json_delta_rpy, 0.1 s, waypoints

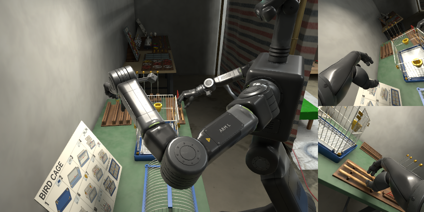R 500 -339 76, 33 20 -92, 80 46 39, 19, tips 15 30 124, 24 64 126, 6 64 125, -10 40 66, -21 39 60. L 488 292 377, 26 -22 -94, -72 61 -35, 55, tips 15 -12 124, 24 -82 125, 6 -82 126, -10 -40 66, -21 -39 60. Base. Camera -41 916 752, 45 -78 -44, -87 -49 -2

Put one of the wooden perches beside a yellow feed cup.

{"right": {"position": {"x": 2.3, "y": 9.8, "z": -37.3}, "rotation": {"roll": 0.1, "pitch": 0.0, "yaw": 0.0}, "thumb": {"thumb_x": 0.3, "thumb_y": -0.8, "thumb_z": 0.2}, "index": {"index_x": 0.0, "index_y": 0.1, "index_z": -0.2}, "middle": {"middle_x": 0.5, "middle_y": 0.2, "middle_z": -0.1}, "ring": {"ring_x": -0.1, "ring_y": 0.4, "ring_z": -0.3}, "little": {"little_x": -0.2, "little_y": 0.0, "little_z": -0.3}}, "left": {"position": {"x": 0.7, "y": 0.1, "z": -0.4}, "rotation": {"roll": 0.4, "pitch": 0.1, "yaw": 0.5}, "thumb": {"thumb_x": 0.1, "thumb_y": -0.2, "thumb_z": 0.0}, "index": {"index_x": 0.0, "index_y": -0.1, "index_z": 0.0}, "middle": {"middle_x": 0.0, "middle_y": -0.1, "middle_z": 0.0}, "ring": {"ring_x": -0.1, "ring_y": -1.0, "ring_z": -1.1}, "little": {"little_x": 0.4, "little_y": -0.5, "little_z": -0.3}}, "base": {"forward": -0.1, "left": 0.1, "turn_left": 0.0}}
